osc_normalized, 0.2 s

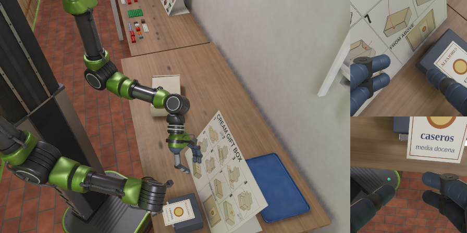R 443 -38 128, 1 4 -100, 81 -58 -2, 29, tips 0 -24 145, 12 23 146, -12 22 146. L 513 133 210, 52 -10 -85, -15 -99 2, 40, tips 0 29 145, 12 -28 147, -12 -28 147. Base. Camera 744 -326 1052, -36 56 -74, 87 50 -4

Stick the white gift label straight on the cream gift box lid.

[-0.003, -0.026, -0.005, 0.118, -0.161, 0.109, 0.54, 0.000, 0.000, 0.000, 0.000, 0.000, 0.000, 0.000, 0.000, 0.000, 0.000, 0.000, 0.000, 0.000, 0.000, 0.000, 0.37, 0.000, 0.000, 0.000, 0.000, 0.000, 0.000, 0.000, 0.000, 0.000, 0.000, 0.000, 0.000]
